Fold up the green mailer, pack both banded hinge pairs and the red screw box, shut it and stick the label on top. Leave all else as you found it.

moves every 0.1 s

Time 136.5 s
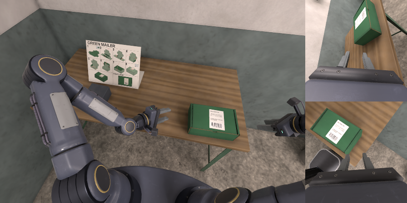C554 R623654331475586544587500549040e604548261 L519659348578540549482588457040e420580333 E510554

hold
hold
hold
hold
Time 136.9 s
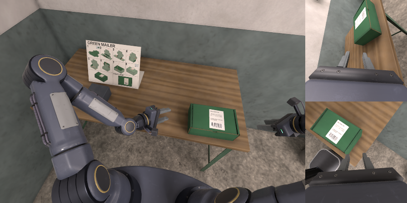C554 R623654331475586544587500549040e604548261 L519659348578540549482588457040e420580333 E510554

done
